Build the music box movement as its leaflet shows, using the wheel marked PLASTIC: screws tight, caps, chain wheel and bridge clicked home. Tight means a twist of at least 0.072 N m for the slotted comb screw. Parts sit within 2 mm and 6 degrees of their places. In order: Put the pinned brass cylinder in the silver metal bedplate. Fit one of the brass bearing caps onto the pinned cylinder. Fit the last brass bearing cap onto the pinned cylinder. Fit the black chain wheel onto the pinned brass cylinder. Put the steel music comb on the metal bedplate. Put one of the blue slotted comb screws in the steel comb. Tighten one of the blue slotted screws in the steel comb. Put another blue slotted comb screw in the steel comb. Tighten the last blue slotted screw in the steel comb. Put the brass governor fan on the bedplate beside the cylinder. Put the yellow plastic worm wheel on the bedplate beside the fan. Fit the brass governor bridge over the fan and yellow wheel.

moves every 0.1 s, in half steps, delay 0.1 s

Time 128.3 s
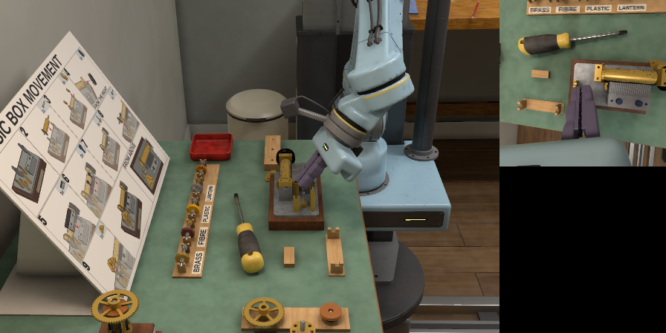C531 R520640469442580487479500598001e560581554

hold
R500502500500500500514
R500502500500500500506
R500502500
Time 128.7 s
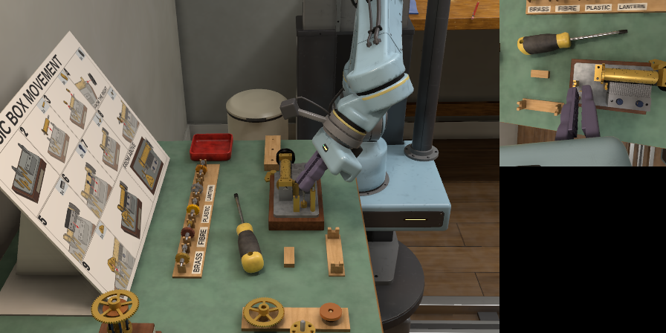C531 R520640469442580487479500598012e560581554

hold
R500494500
R500486502
R489476503
R472470505500504502500
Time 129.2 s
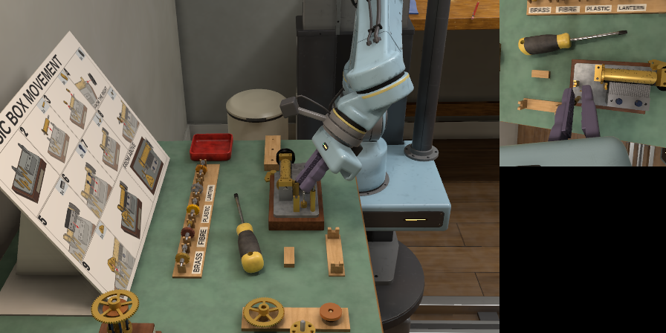C531 R520639470442580487479500598012e560581555

R447478507500510502500
R419498509501516502500
R401514508501520504500
R399524510500520506500
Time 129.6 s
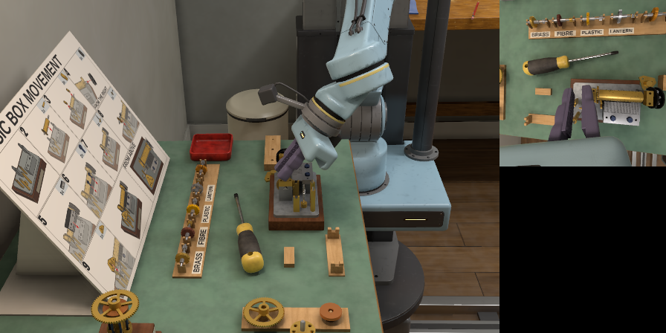C531 R509635471440580492486500599012e558582553

R405530509500520508500
R414534507500518508500
R433530506499512504500
R454522503500506502500
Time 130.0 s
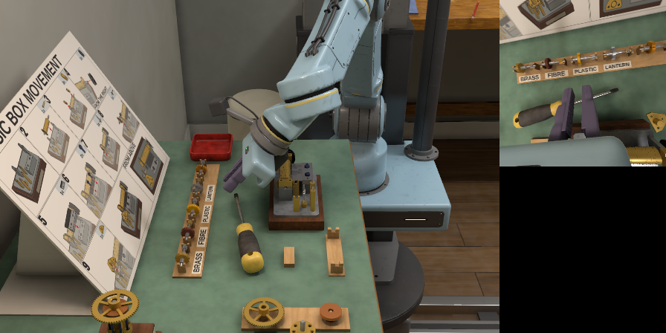C531 R488641473435576501501499600012e551586546

R477512500500502502500
R492506498
hold
hold
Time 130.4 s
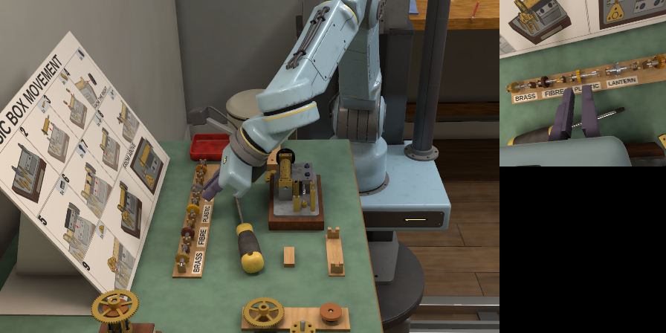C531 R481644473435576503504500600012e549588543

hold
R494504500
R484508500
R473516500500502500500
R469520499
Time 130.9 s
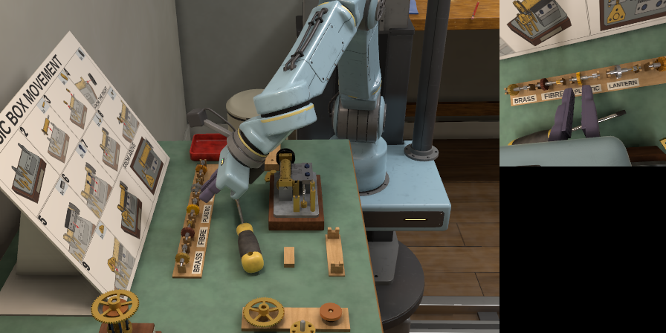C531 R480645473435576503504500600012e548588542

R478520499
R492518498
R499512498
R499504498
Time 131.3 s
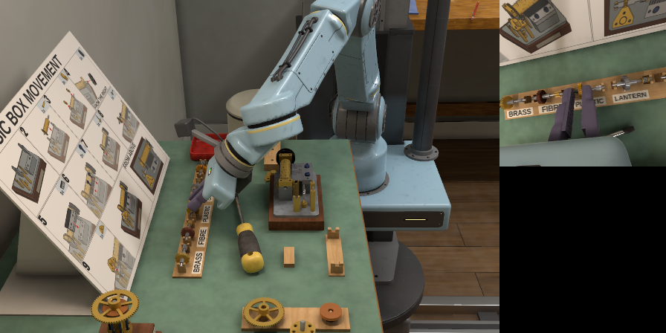C531 R475650472435576503505500600012e546590540

hold
R500500498
R500500498500500500488
hold
hold
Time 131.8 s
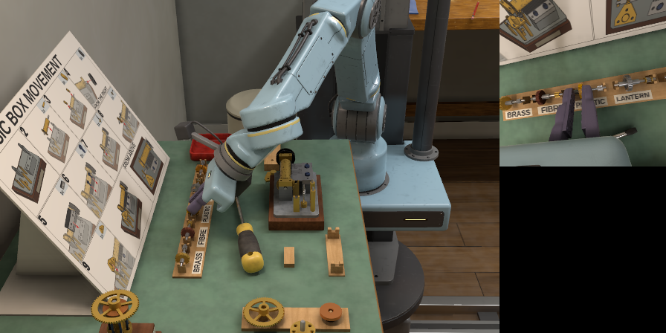C531 R475650472435576503505500600011e545591540

hold
hold
hold
hold
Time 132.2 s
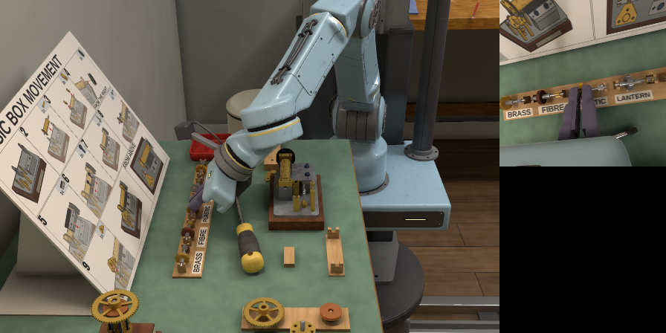C531 R475650472435576503505500600004e545591539

hold
R500484500
R504468501
R525450500
R550438496
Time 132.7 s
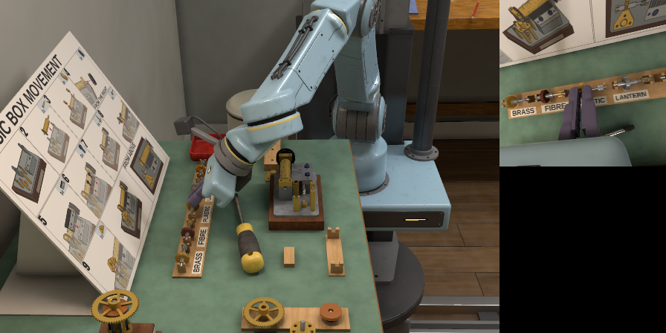C531 R475647472435576503505500600004e546590540

R578440495
R597448493
R609460492
R611474493
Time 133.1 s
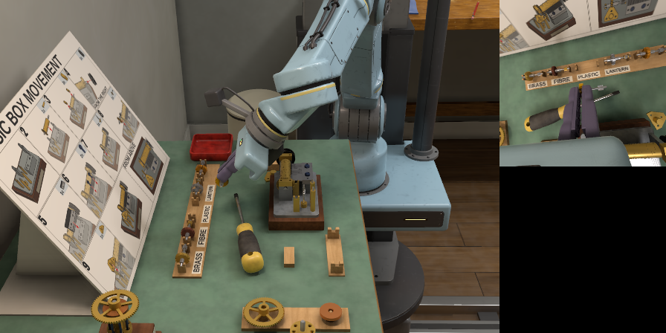C531 R491634471435576503505500600004e553586545

R607494492
R595510493500500498500
R563524495
R529528499
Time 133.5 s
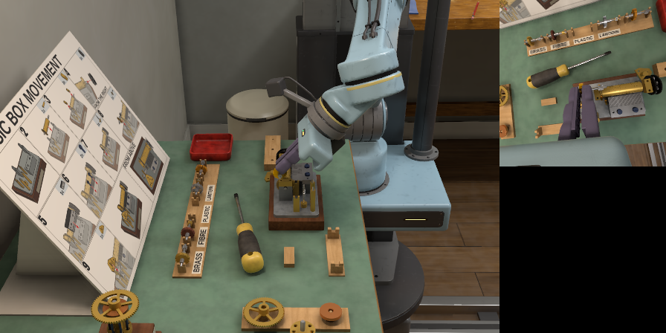C531 R514632470435576503504500600004e562584548

R506520500
hold
hold
R502508500498502500500
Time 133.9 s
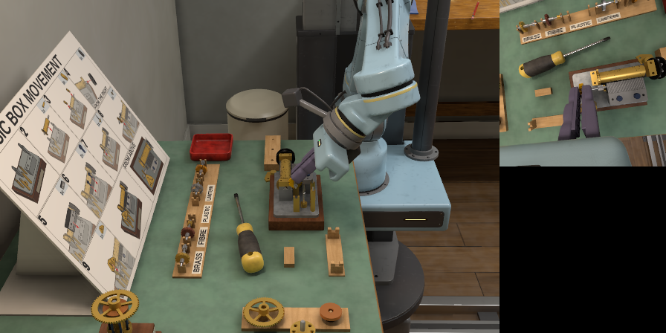C531 R518636470435576503505500600004e563584547

R501516502
R501518502498502500500
R500514502
R500510500
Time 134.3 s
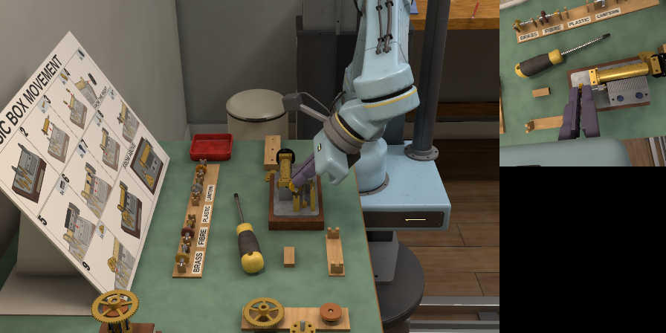C531 R518639470435576503506501600004e563584547

R500510500
R502508500
R502506500
R502506499
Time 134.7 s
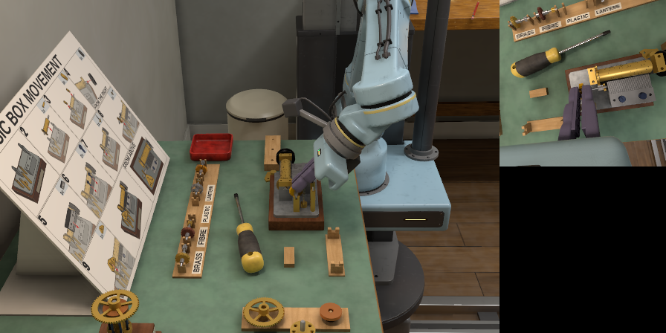C531 R518641470436576503506501600004e563585547

hold
R500502500
hold
hold
R500500500500500500514
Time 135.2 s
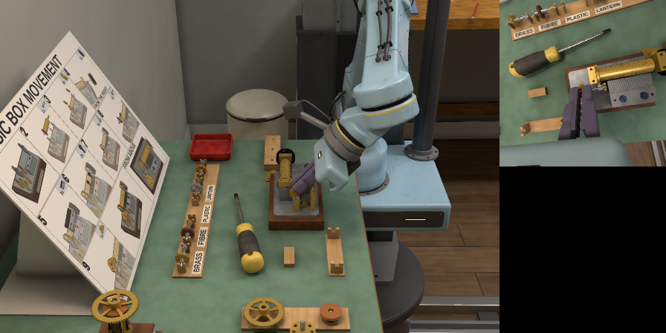C531 R518642470435576503506501600004e563585547

R500500500500500500506
hold
hold
R500494498
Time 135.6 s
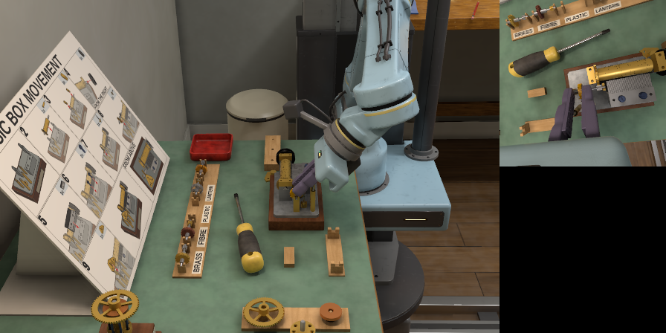C531 R518642470435576503506501600011e563585547

R500480500
R498470508488512497500
R493468519465534493500
R487474526450552487505
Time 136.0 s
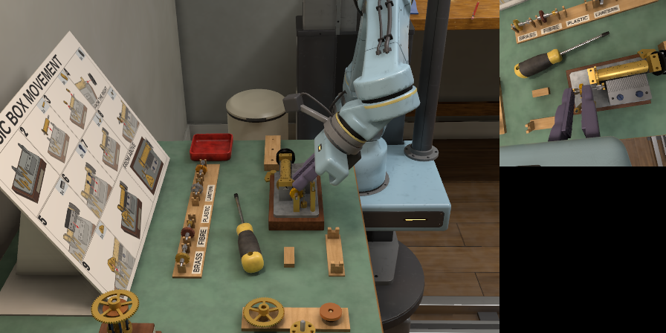C531 R518638471436577503510504599012e563584548

R486482532444562484500
R488490532443568482500
R490492531443570480500
R489496528446570478500
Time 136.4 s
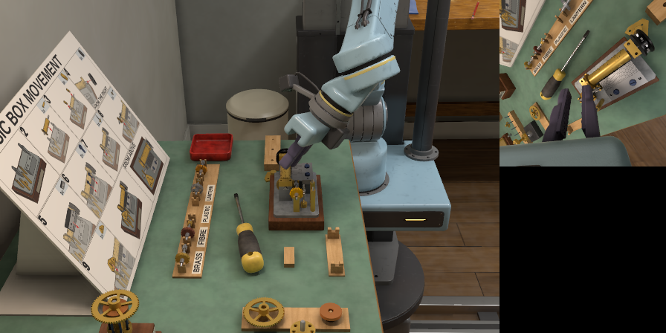C531 R515634477445584497553538576017e561580557

R489498526448572477500
R492498525451574475500
R492500525453574474500
R492500525455576472500
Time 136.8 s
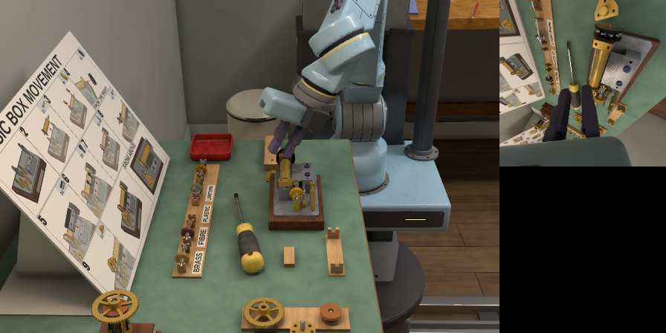C531 R513633483457590489588544519017e559577565

R492500525458576471500
R492502523460576469500
R492502525463578466500
R493504521467578465500
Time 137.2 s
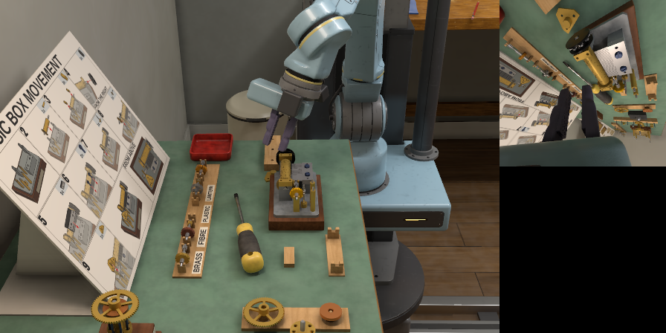C531 R511633488469593481587520455017e558575572

R492504523470578464500
R492504523472578462500
R492506523475578461500
R492508523477578459500
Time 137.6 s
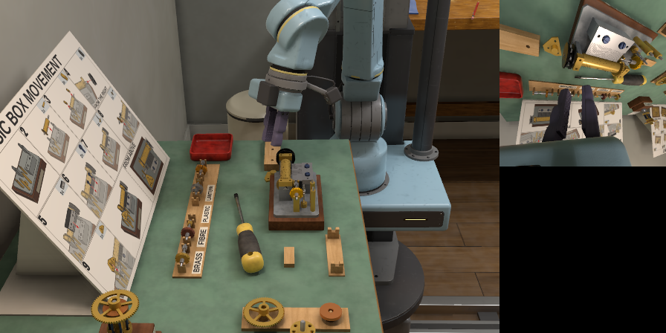C531 R510634493482595474546485413017e557574577

R492510525480578458500
R492510523482578456500
R492512525486578455500
R494518523489576454500
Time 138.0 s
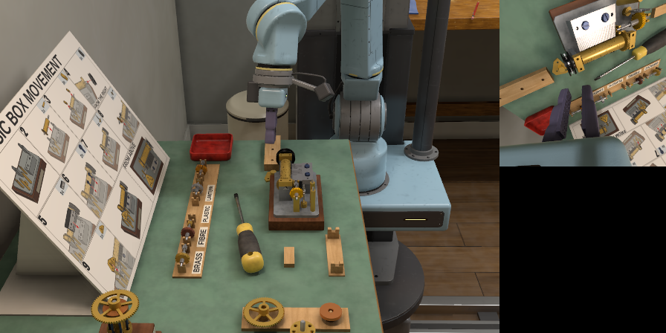C531 R508636498494594466481466408017e556574581

R495524521489576452500
R495528519492576451500
R497534514496572450500
R498536508499560456500
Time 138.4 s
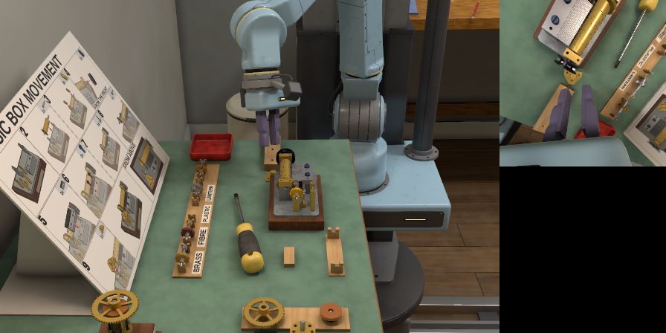C531 R507641502507591459424478439017e555574583

R501530502500540469500
R502518500500522484500
hold
R500502498500502500500
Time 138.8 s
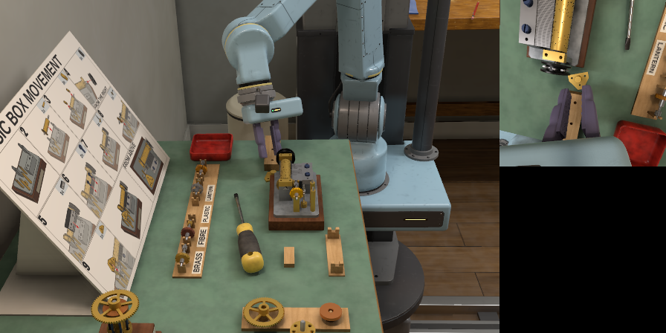C531 R507647503515588456405500468017e554574580

hold
hold
R501504496
R505510489
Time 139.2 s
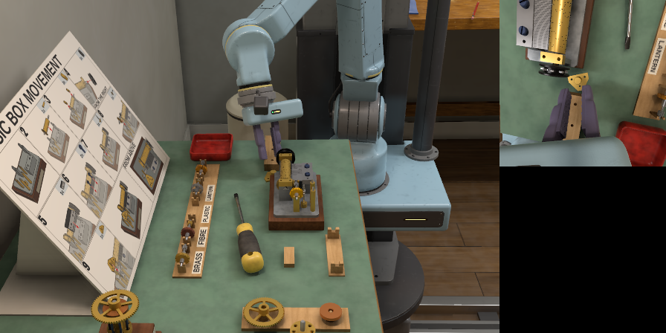C531 R507647503514588455405500469017e554574580

R507520481
R507526479
R505524487
R503516497
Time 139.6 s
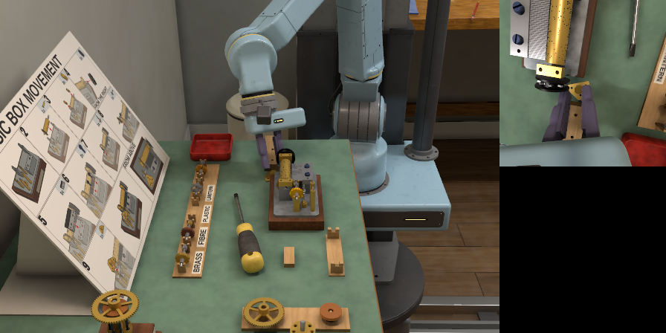C531 R508651500514588455405500469017e553575576

R502508500
R502504500
hold
hold
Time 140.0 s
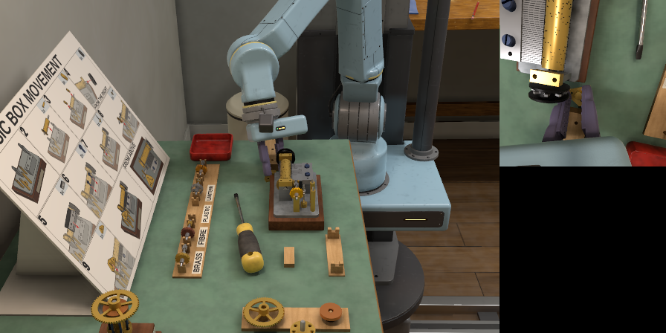C531 R509654499514588455405500469017e553575575

R500500500500500500483
hold
hold
hold
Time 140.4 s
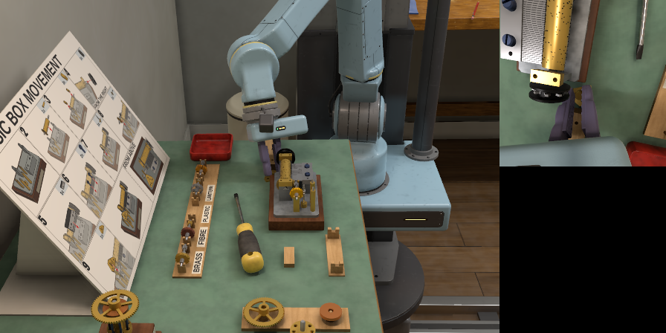C531 R509654499514588455405500469011e553575575

hold
hold
hold
hold
R494488500
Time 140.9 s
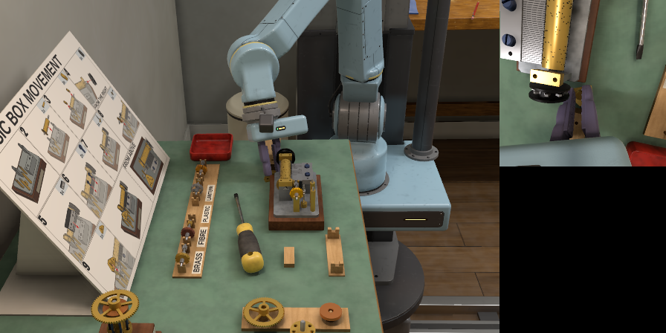C531 R509654499514588455405500469010e553575575

R485474502
R475462502
R471452501500498500500
R480442499502492500500
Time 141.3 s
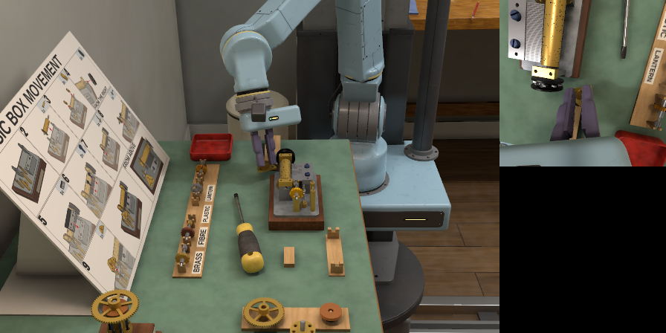C531 R505647499515588455405500469010e553575575

R497432495503484503500
R514422479507464504500
R528418462509442506500
R542440438509426504500
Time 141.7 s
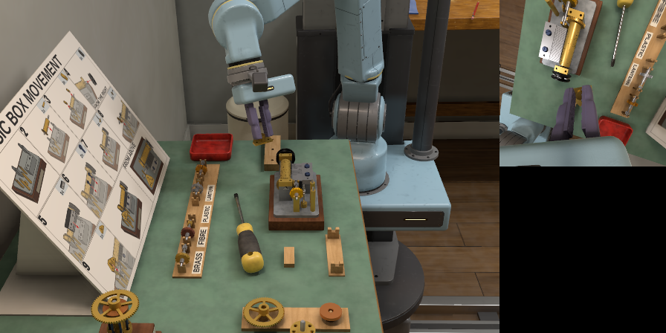C531 R505631497521590462413499450010e552575574

R554464423506418501500
R559494412503416497500
R559512414500418492500
R554532417499428489500
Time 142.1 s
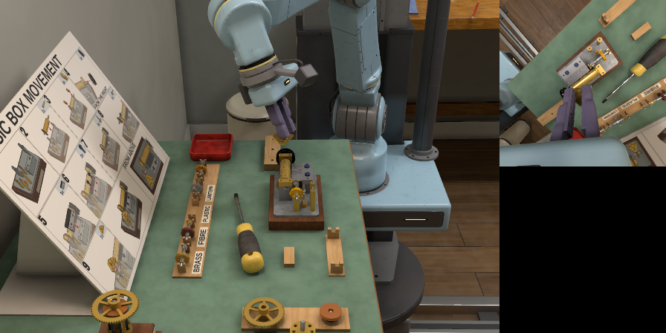C531 R517625480537591483457501410010e547581557

R547542429497442489500
R532540454496464491500
R516530479497482495500
R506514493499492498500
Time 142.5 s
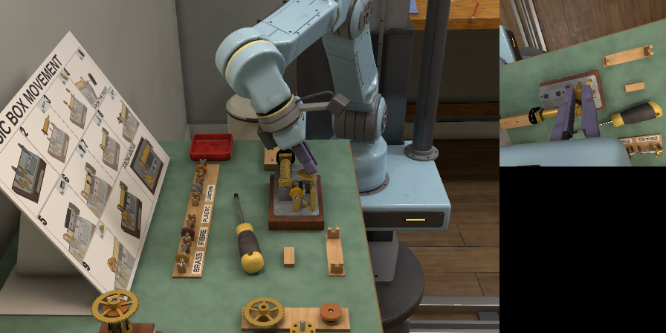C531 R525633468547588497493500400010e542591540

hold
R500502500
hold
hold
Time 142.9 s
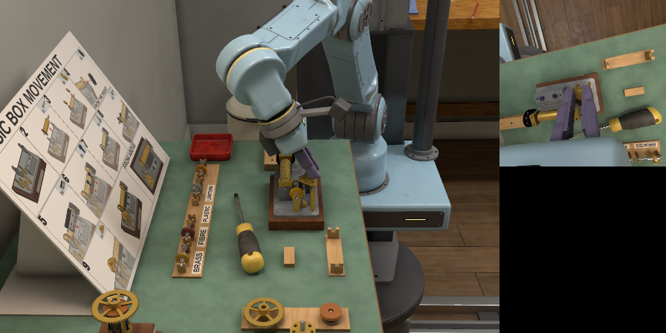C531 R526634467548588498495500400010e541592539

R500504500500500502500
R501508502499500504500
R501508502499500504500
R500506500
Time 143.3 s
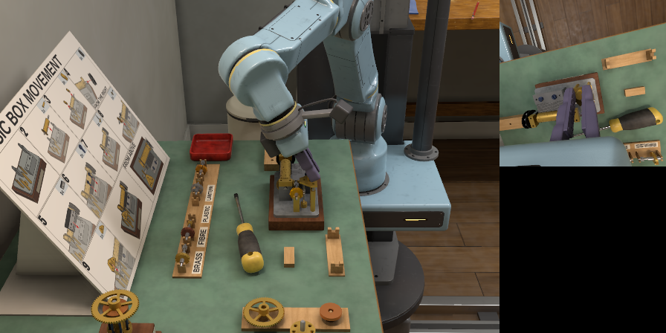C531 R526635468546589497495500400010e542591540

R500508500
R500508500
R500504500
R500504500
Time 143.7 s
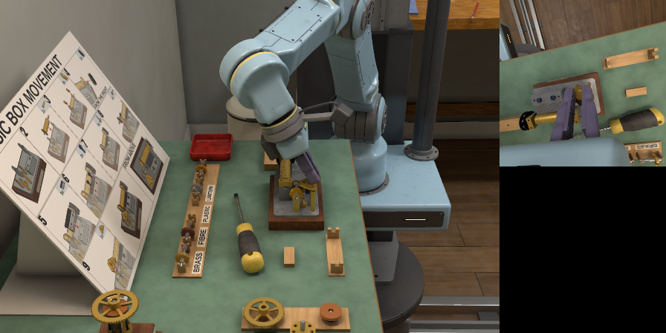C531 R526637468546589497495499400010e543591540

R502506500
R502510500
R502510500
R502510500
